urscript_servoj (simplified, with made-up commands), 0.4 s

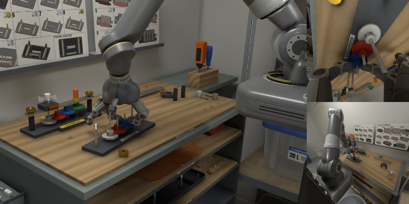R joints -26 37 16 112 -61 56 42, 497 222 942, 18 -35 -92, 94 35 5, 15, tips 0 -22 158, 30 109 168, 0 16 160, -30 110 168. Torso joints 835. Base. Camera -183 1071 1375, 53 -79 -32, -82 -57 4
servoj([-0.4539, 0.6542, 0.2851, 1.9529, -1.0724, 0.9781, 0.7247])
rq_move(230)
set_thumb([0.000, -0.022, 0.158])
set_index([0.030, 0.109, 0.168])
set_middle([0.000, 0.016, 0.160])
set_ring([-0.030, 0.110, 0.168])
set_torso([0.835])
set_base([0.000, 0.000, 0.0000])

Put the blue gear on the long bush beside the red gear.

servoj([-0.4532, 0.6541, 0.2844, 1.9554, -1.0732, 0.9735, 0.7273])
rq_move(222)
set_thumb([0.000, -0.025, 0.158])
set_middle([0.000, 0.019, 0.160])
set_base([0.000, 0.000, 0.0001])
